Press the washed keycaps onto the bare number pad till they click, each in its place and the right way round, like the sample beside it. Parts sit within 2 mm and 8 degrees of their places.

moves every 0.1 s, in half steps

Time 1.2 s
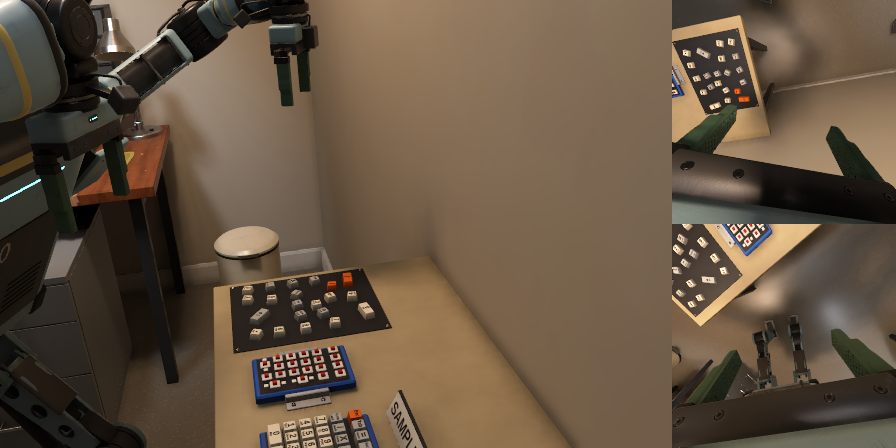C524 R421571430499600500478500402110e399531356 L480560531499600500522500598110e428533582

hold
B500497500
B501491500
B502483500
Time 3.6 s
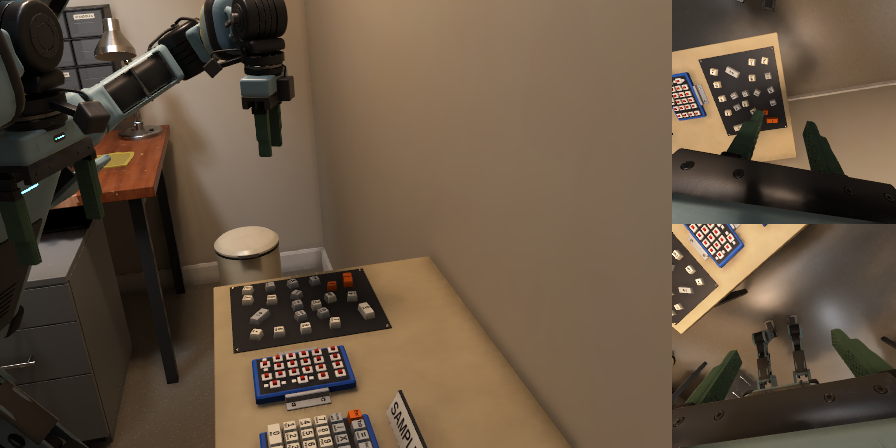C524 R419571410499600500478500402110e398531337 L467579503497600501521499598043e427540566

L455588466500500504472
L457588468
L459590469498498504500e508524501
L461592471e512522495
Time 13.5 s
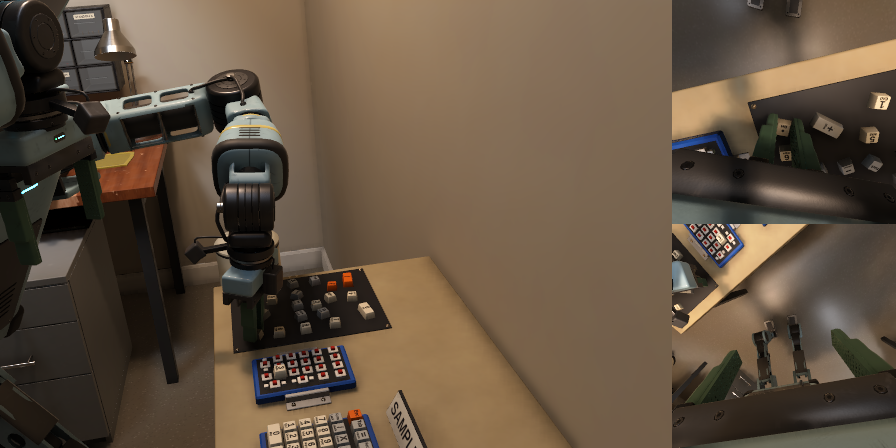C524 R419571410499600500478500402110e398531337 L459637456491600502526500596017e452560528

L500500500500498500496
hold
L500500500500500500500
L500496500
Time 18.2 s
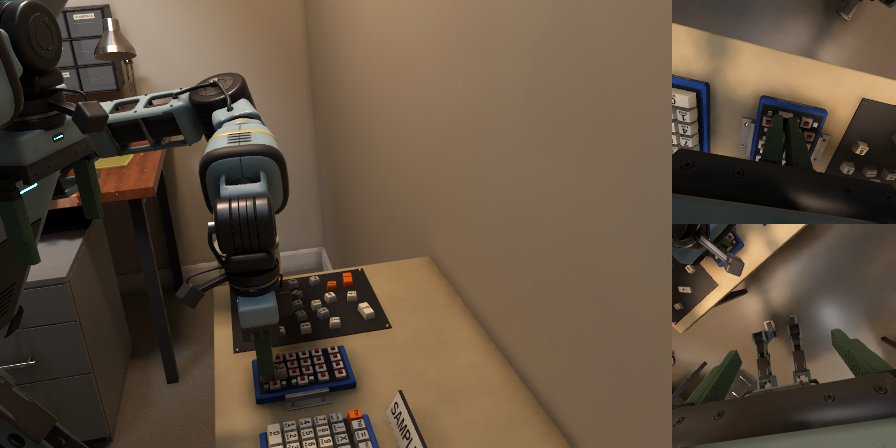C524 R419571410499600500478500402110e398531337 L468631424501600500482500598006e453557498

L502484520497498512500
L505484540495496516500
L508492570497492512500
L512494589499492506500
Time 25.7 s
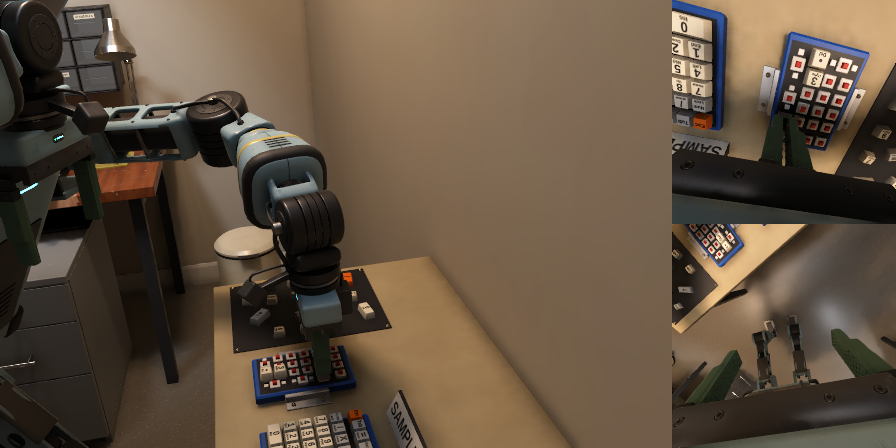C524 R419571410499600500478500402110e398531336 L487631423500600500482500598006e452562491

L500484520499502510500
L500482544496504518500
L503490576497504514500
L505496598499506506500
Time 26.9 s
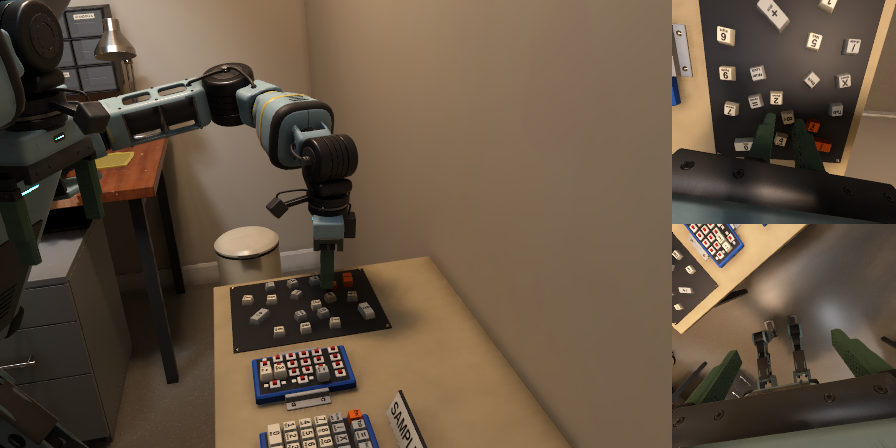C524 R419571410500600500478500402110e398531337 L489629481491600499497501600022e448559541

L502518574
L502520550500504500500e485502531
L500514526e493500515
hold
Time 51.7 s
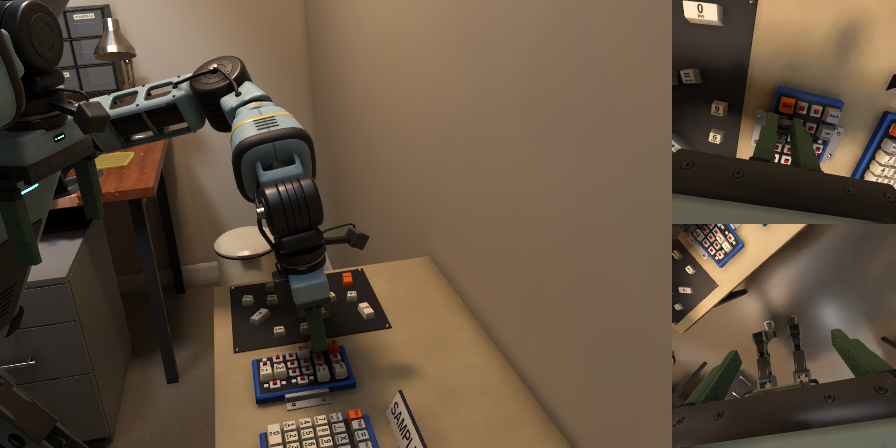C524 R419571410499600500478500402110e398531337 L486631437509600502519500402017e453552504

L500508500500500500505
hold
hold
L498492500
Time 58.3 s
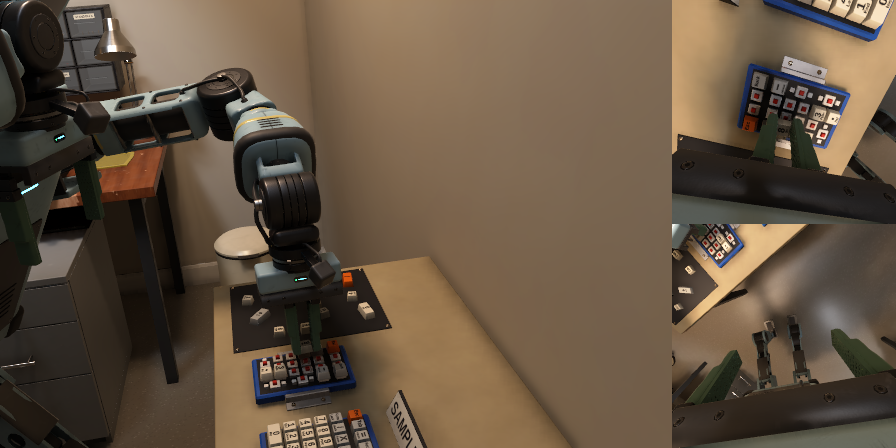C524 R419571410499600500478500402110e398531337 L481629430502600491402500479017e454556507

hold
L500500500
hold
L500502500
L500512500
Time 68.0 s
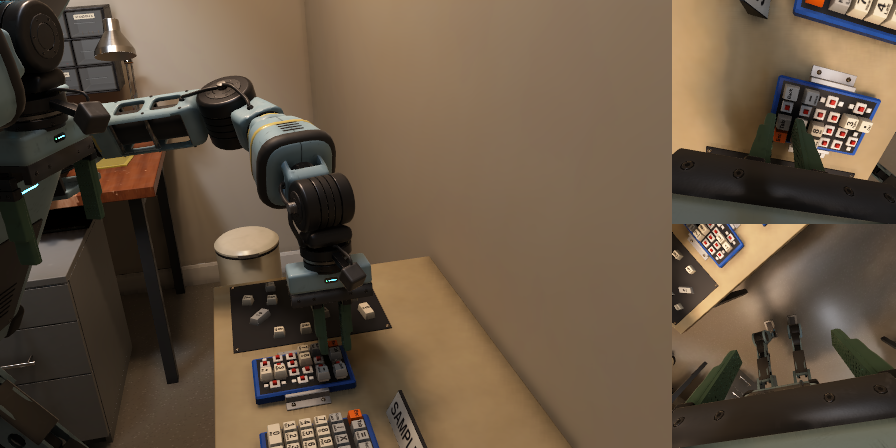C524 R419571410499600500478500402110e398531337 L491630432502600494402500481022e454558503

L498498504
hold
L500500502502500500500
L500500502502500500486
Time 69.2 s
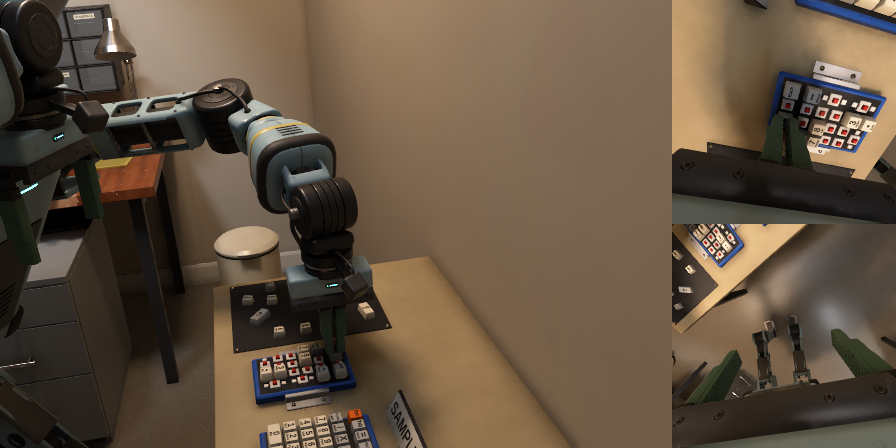C524 R418571410500600500478500402110e398531337 L491631433500600499402500481005e453559499

L500534500
hold
hold
L500510500
L500490502500500500517
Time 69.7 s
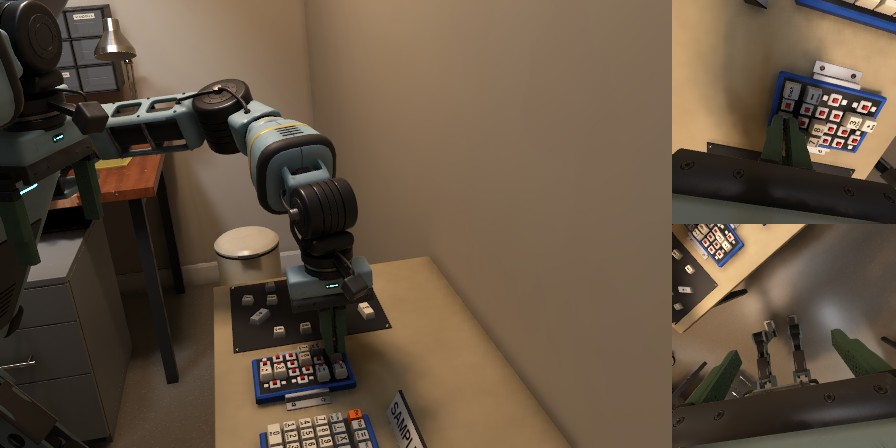C524 R419571410499600500478500402110e398531337 L491631433500600500402500481006e453559499

L505484516490498499500
L513484533482496496500
L523492558486494497500
L531494574494492499500
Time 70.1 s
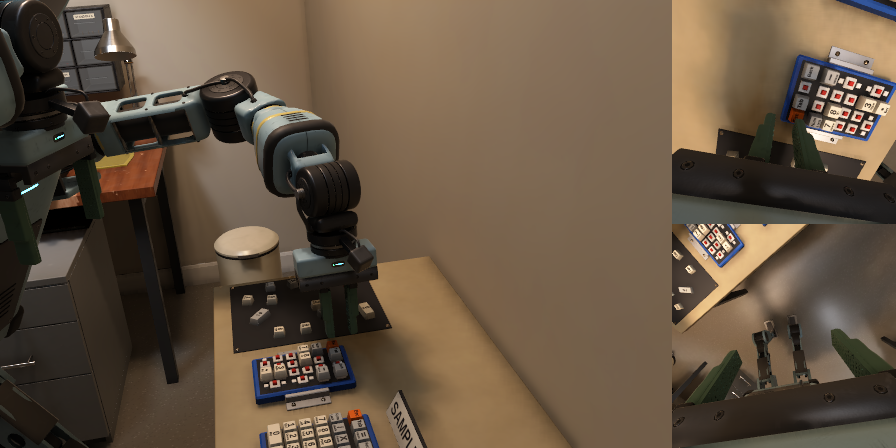C524 R419571410500600500478500402110e398531337 L495628442502600491403500478022e454558510

L533496581498490500500e496494565
L533500583500490500500e493494559
L531508582500490500500e494500551
L529516574500490500500
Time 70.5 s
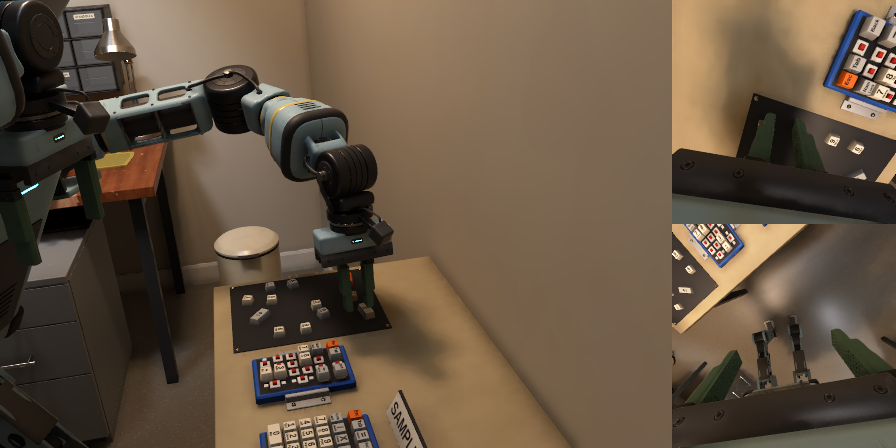C524 R419571410499600500478500402110e398531337 L502629460503599490404500471022e453557523

L523518556500492500500
L517516539
L508510519502498500500
hold
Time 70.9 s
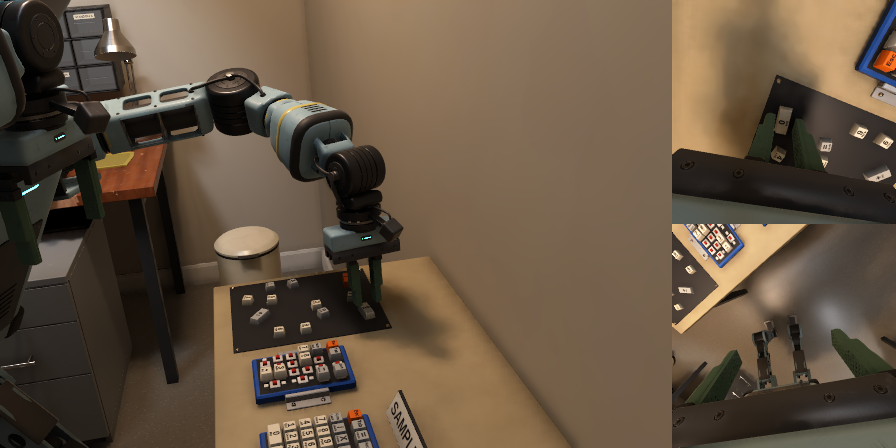C524 R419571410499600500478500402110e398531337 L505632467503600491405500468022e452559528

L500500500
hold
L500504500
L500520498
L498534498
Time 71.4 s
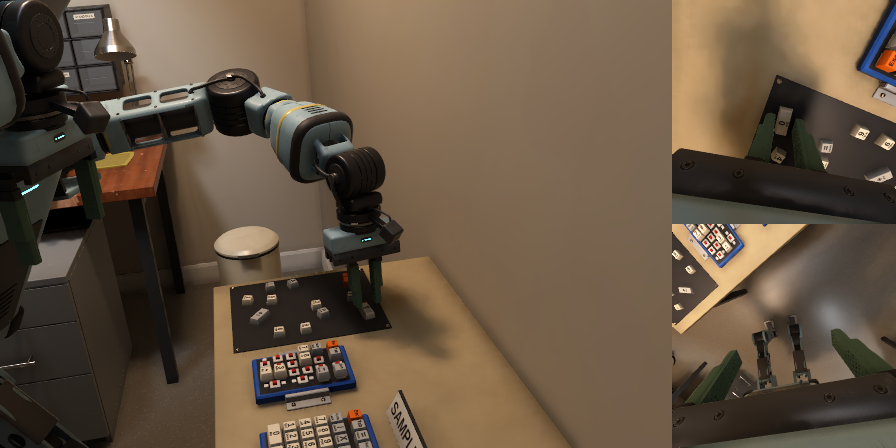C524 R419571410499600500478500402110e398531337 L505633467503600491405500468022e452560528

L498528498
L500512500
L500502500
L500500500
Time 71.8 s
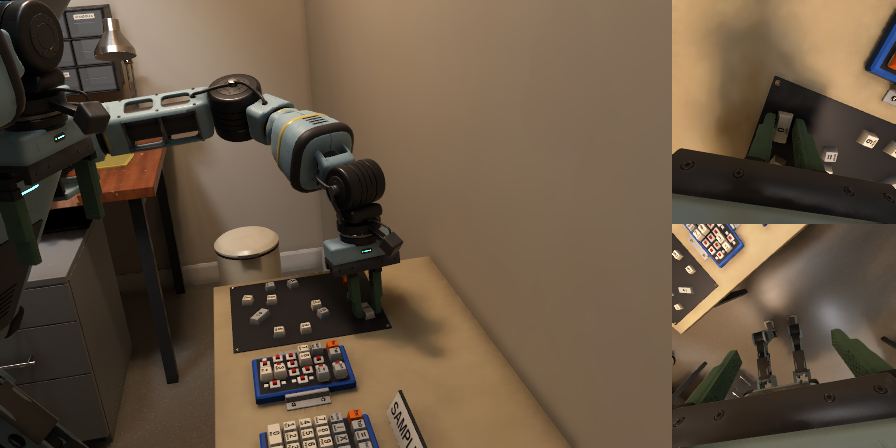C524 R419571410499600500478500402110e398531337 L505637466503600491405500468022e453562528

L500500500500500500492
hold
hold
hold
L500498500
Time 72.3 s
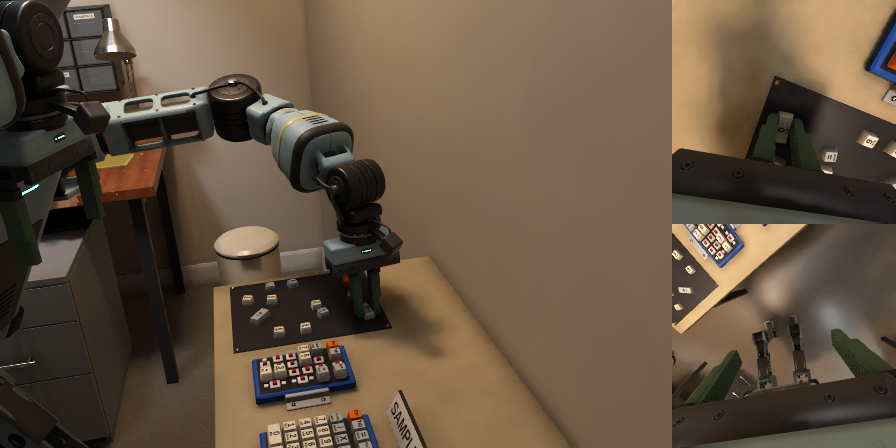C524 R419571410499600500478500402110e398531337 L505637466503600491405500468017e453562528

L500484500500500500497
L498468498
L487466487498502500500
L471472470498504500500
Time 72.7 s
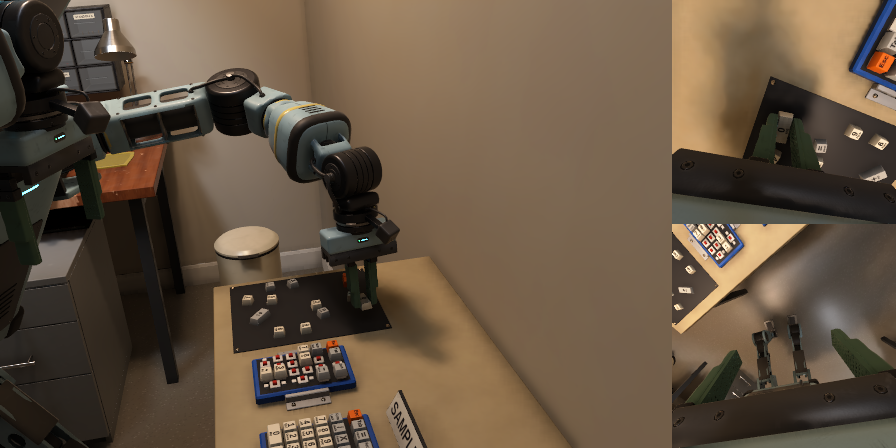C524 R419571410499600500478500402110e398531337 L503631465503599490405500468017e452560528

L449480450500506500500
L434484435500508500500
L425490428500508502500e502480472
L425494428500508502500e503476462
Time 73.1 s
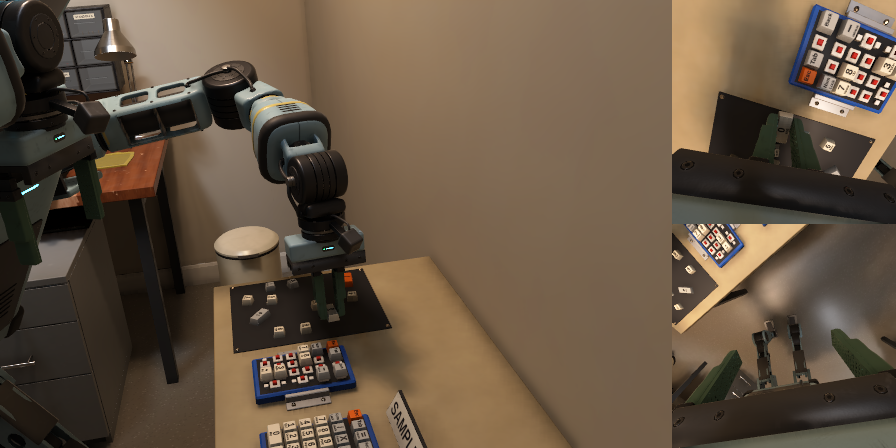C524 R419571410499600500478500402110e398531337 L489628451502600490404500474017e452556525

L425496428500508500500e503484462
L425500428500508500500e503490460
L428502430500508500500
L436500435500508500500
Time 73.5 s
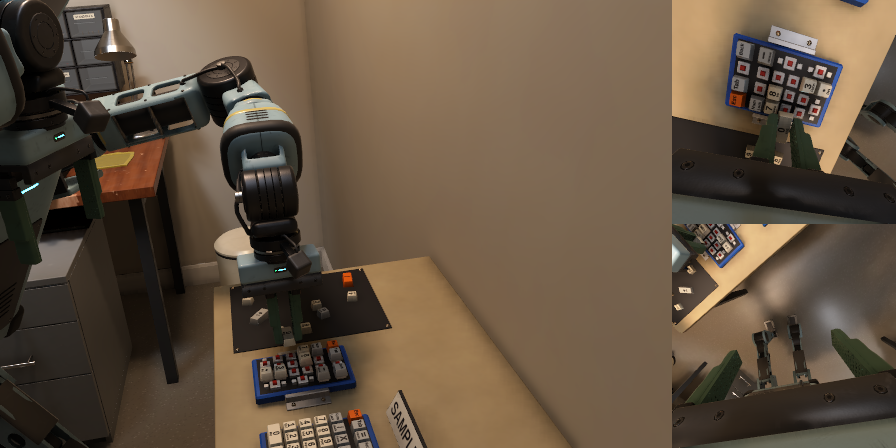C524 R419571410499600500478500402110e398531337 L473628436502600491402500480017e453553515

L449504450
L465502467498504502500
L483502483
L494500495500500500500
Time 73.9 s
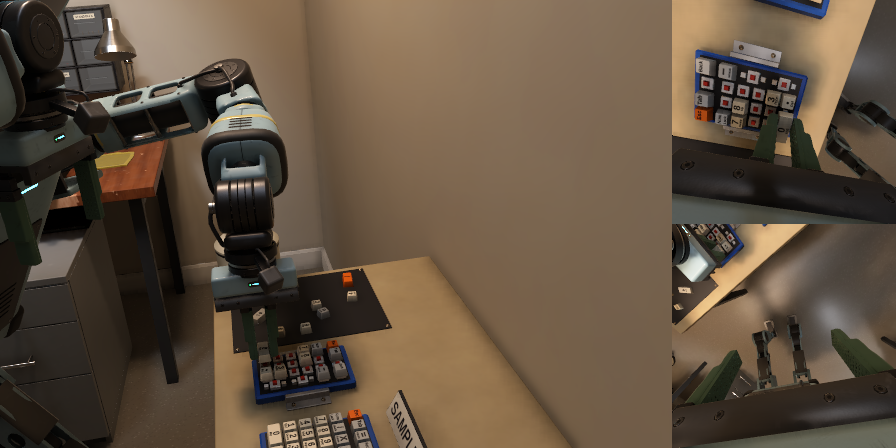C524 R419571410499600500478500402110e398531337 L467629430501600490402500482017e453553509

L500500500
hold
hold
hold
L500512500
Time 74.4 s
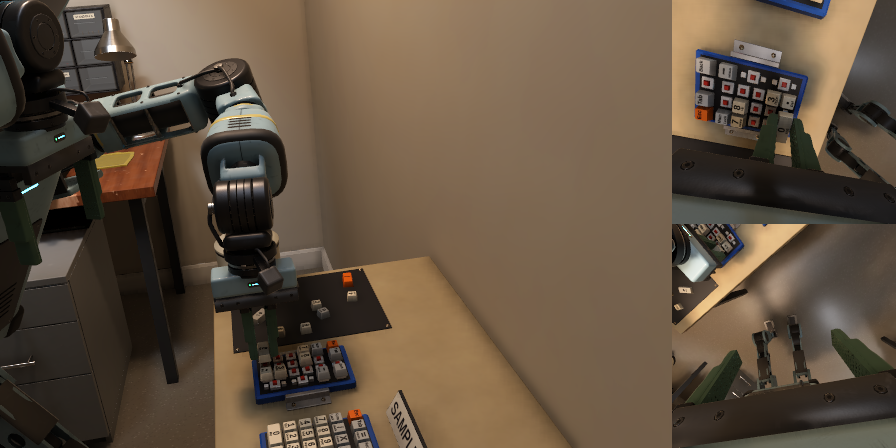C524 R419571410499600500478500402110e398531337 L467629430502600490402500481017e453553509

L500524500
L500520500
L500508500500500500505
hold
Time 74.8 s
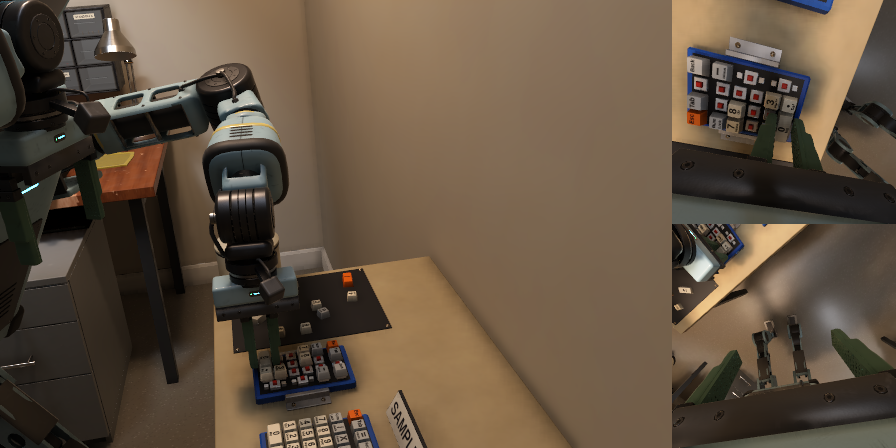C524 R419571410499600500478500402110e398531337 L467632430502600491402500481022e453555509

hold
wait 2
L500492502
L500484504502500500500
L499484506510500501500
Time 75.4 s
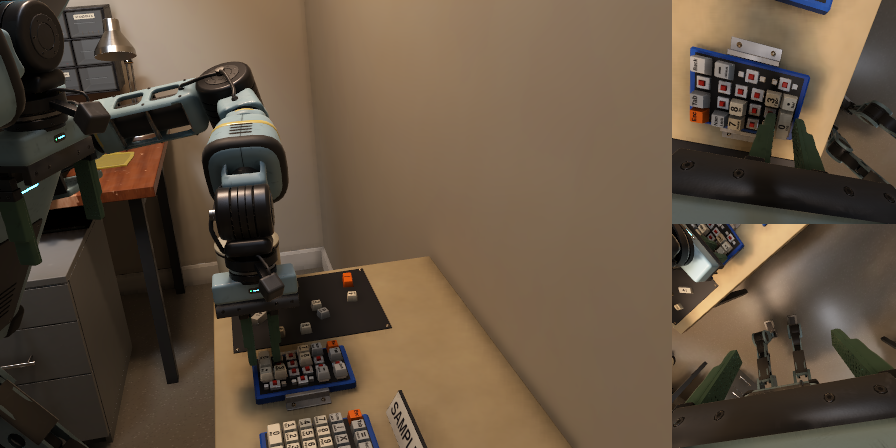C524 R419571410499600500478500402110e398531337 L467631430502600491402500481022e453554509

L497492506518500504500
L498498504514500503500
hold
hold
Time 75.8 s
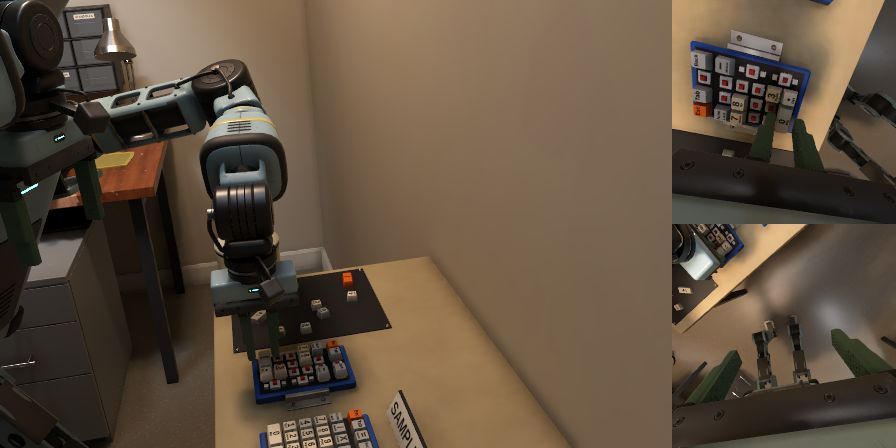C524 R419571410499600500478500402110e398531337 L466629431500600500402500482022e453552505

L500500500500500500486
L500500500
hold
hold
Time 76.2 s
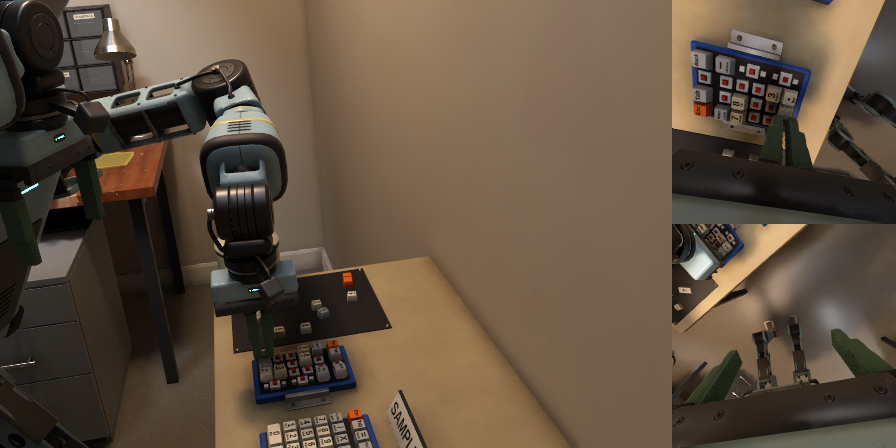C524 R419571410499600500478500402110e398531337 L466629431500600500402500482006e453552505

hold
L500508500
L500516500
L500526500
L500532500
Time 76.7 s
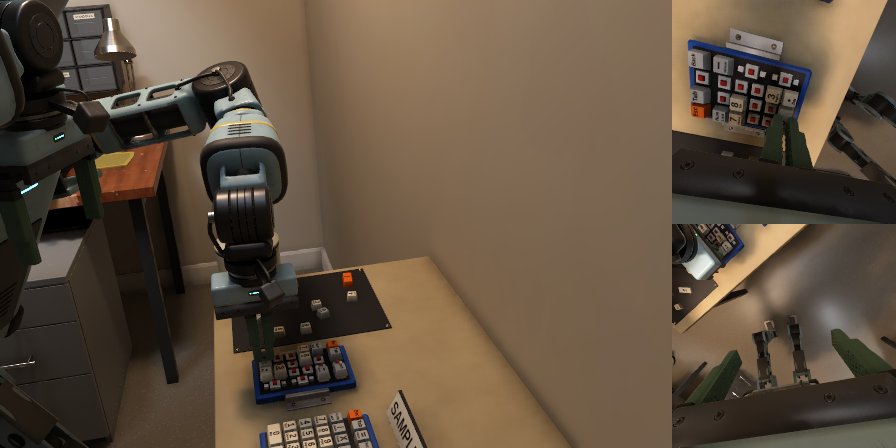C524 R419571410500600500478500402110e398531337 L466631431501600500402500481006e453553505

L500534500
hold
hold
L500510500
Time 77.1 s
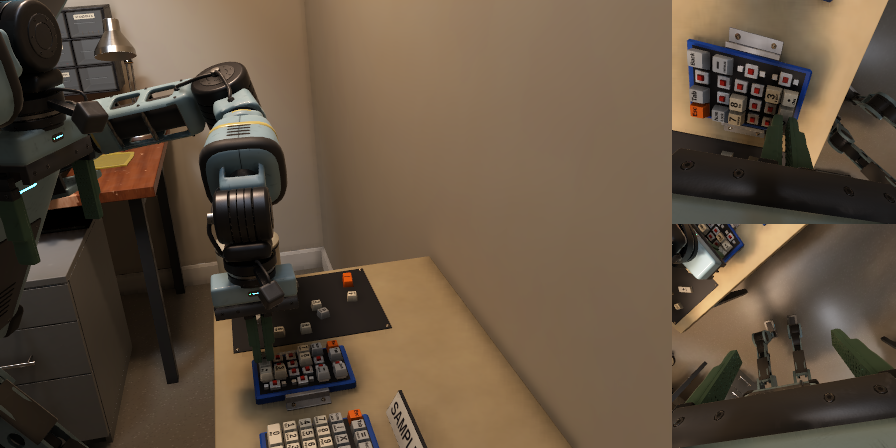C524 R418571410500600500478500402110e398531337 L466631431501600500402501481006e453554505

L500490504498502502516e499490508
L500484518490500499500e498482542
L497484538482500496500
L494492567486500497500
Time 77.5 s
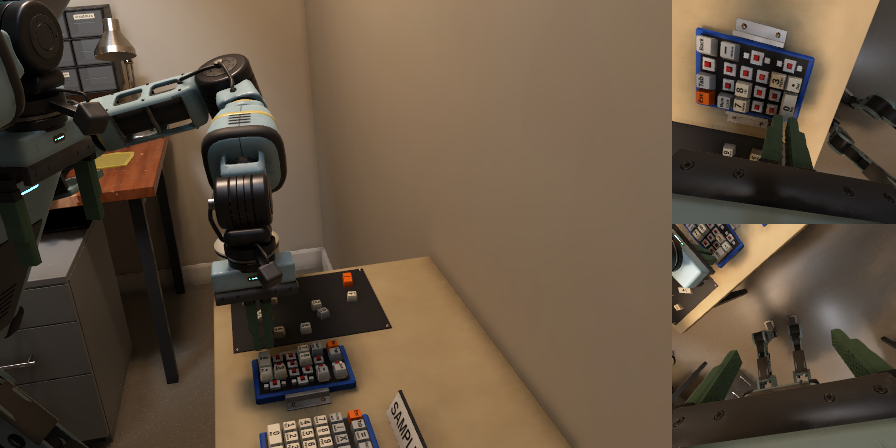C524 R419571410499600500478500402110e398531336 L466629435502600493402500482006e453551513

L496494587
L494498597498498500500
L494498597e476492594
L494500597
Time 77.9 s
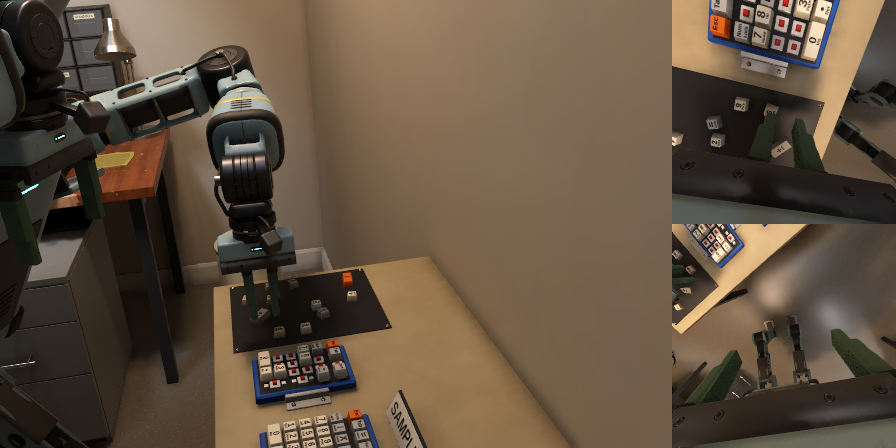C524 R419571410500600500478500402110e398531336 L465628458502599490402500481022e449550534

L494500597
L494502597500498500500
L494502597
L494508593e453508578
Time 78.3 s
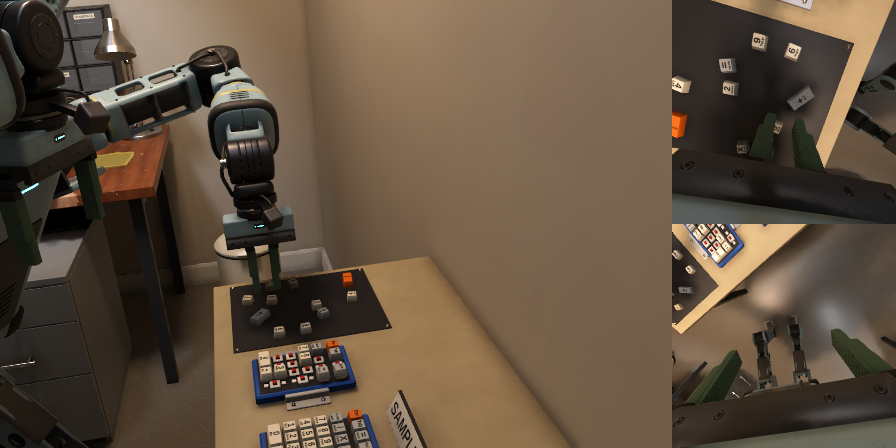C524 R419571410499600500478500402110e398531336 L464628476502599490402500480022e441552554

L493514585502498502500
L496518567
L498518546
L498512524
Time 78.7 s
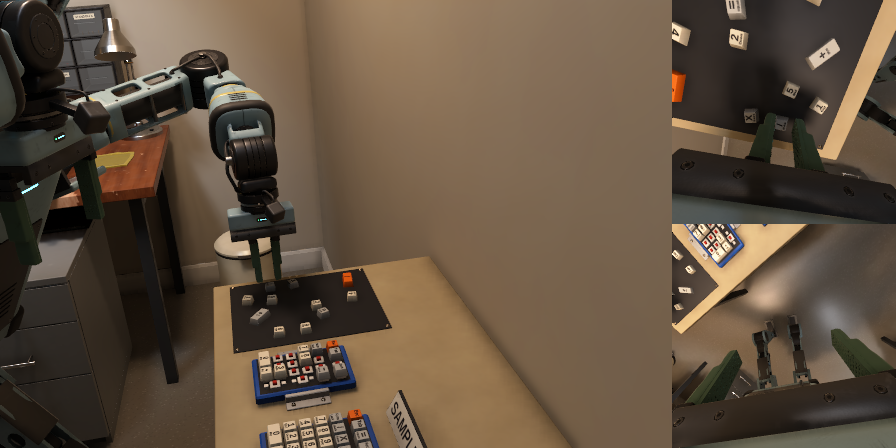C524 R419571410499600500478500402110e398531336 L463632492502600490402500479022e433555565

hold
hold
hold
L502518500500502500500
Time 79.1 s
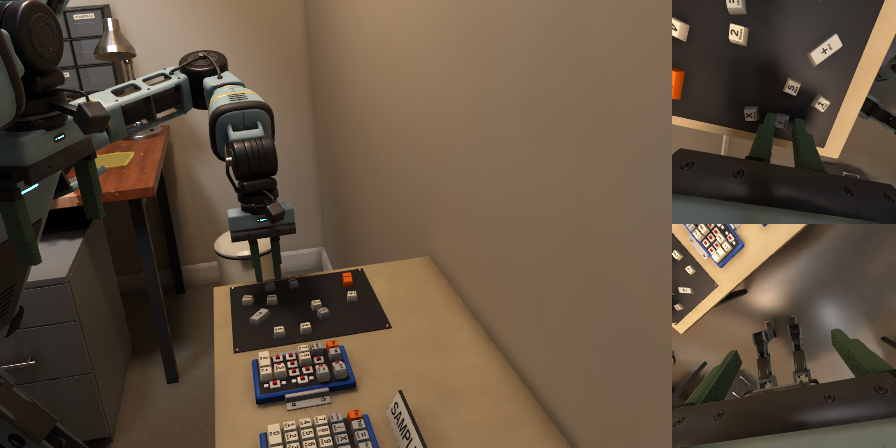C524 R419571410499600500478500402110e398531337 L463632492502600490402500479022e432555566

L502532500
L500526500500502500500
L500510500
hold
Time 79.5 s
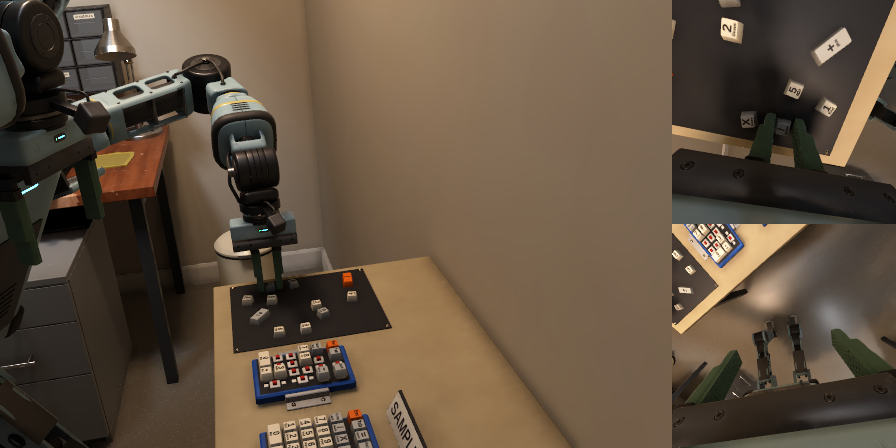C524 R419571410499600500478500402110e398531337 L463637492502600491402500481022e433557565

hold
L500500500500500500492
hold
hold
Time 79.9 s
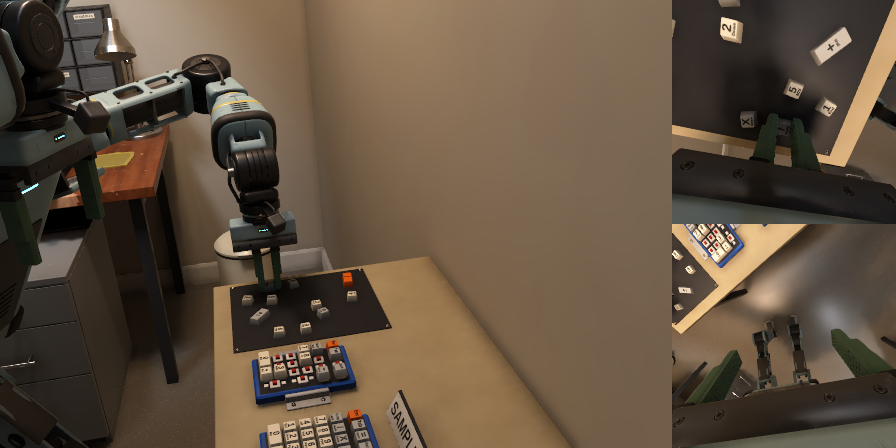C524 R419571410499600500478500402110e398531337 L463637492502600491402500481017e433557565

hold
L500496500
L500484500500500500496
L502470496
L506468481e509482485
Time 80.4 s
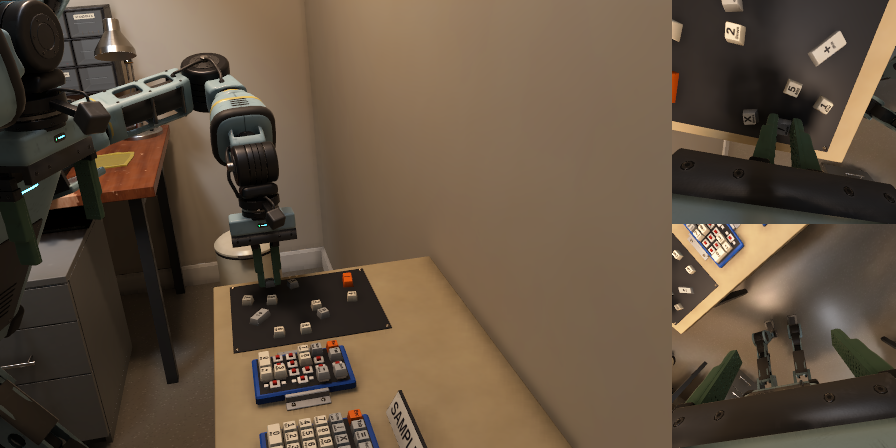C524 R419571410499600500478500402110e398531337 L463634492502600490402500481016e433556566

L515472461e523478468
L526478433e541480442
L533484413e551482421
L536490403e552486409
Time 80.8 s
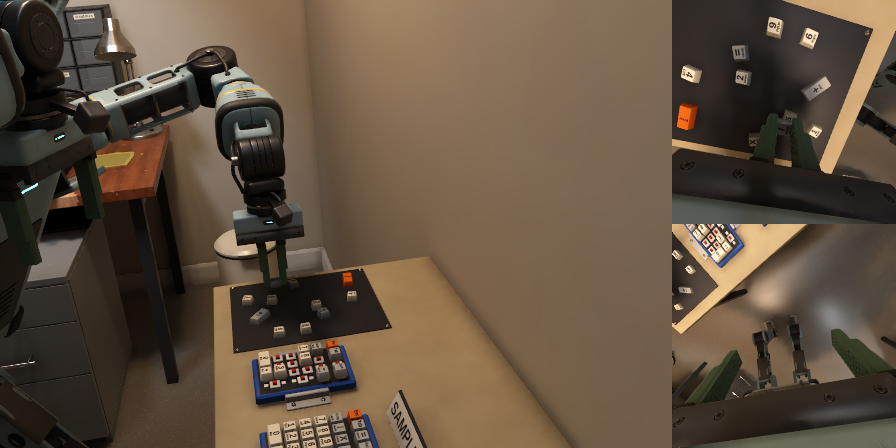C524 R419571410499600500478500402110e398531337 L468629479501600491402500481016e440552554

L537492400e548492403
L538496402e542498402
L538498402
L538500402500502498500
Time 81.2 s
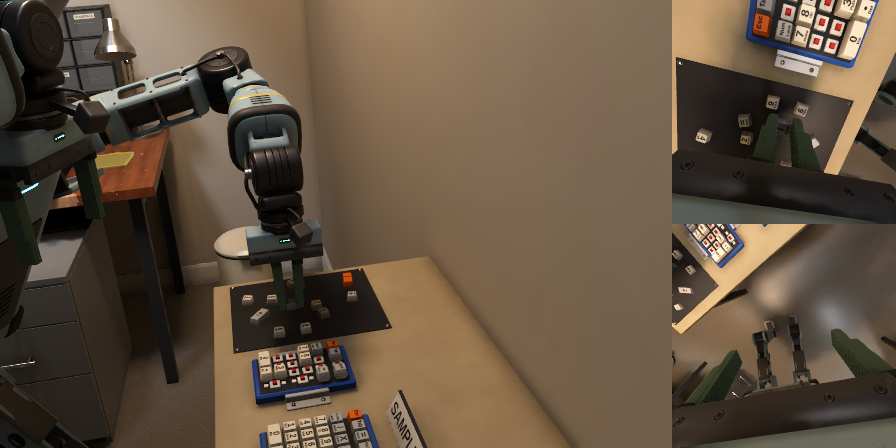C524 R419571410499600500478500402110e398531337 L476627457501600491402500481016e450551533

L536502403
L536502407
L533502413
L526502433
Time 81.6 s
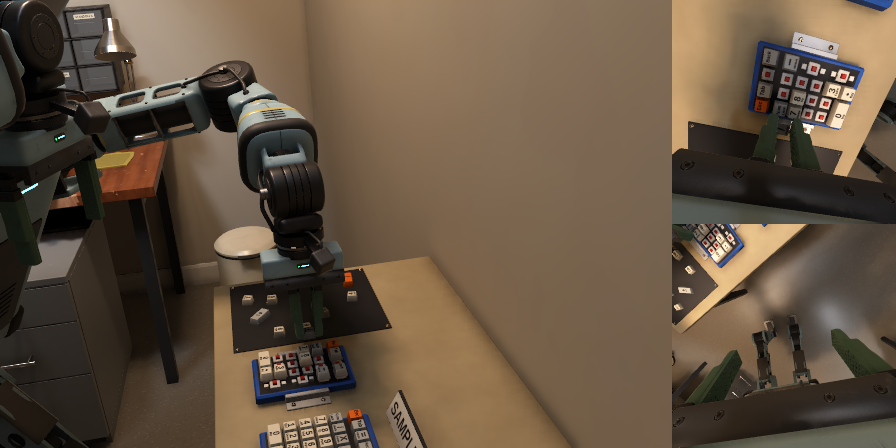C524 R419571410499600500478500402110e398531337 L483628437502600491402500481016e453555512

L518502454
L510502477
hold
hold
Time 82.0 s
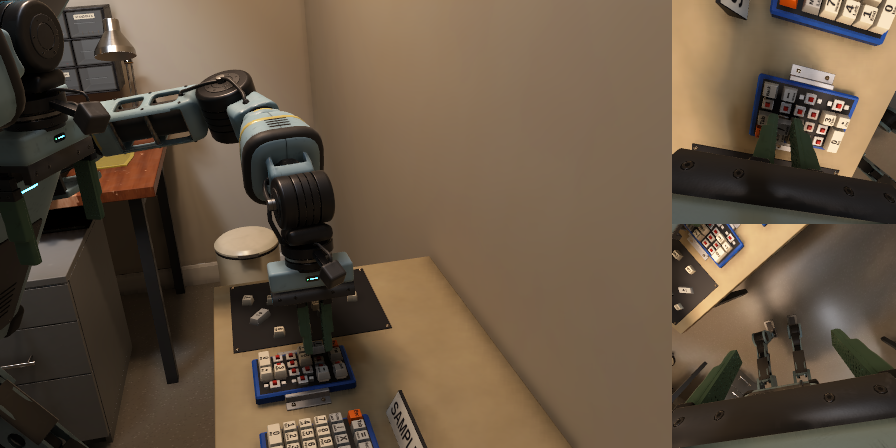C524 R419571410499600500478500402110e398531337 L486628430502600491402500481016e454557505

hold
hold
L500508502
L500516502
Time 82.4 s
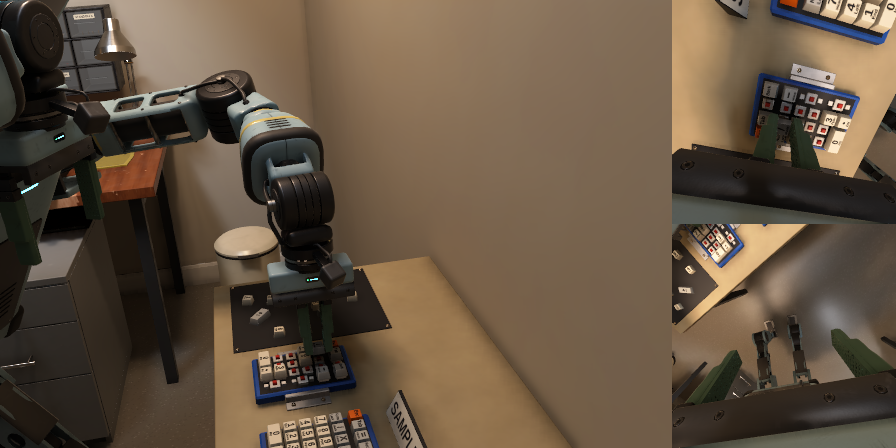C524 R419571410499600500478500402110e398531337 L486629431502600490402500481016e454557506

L500514500
L500506500500502500510
L500502500500502500506
hold
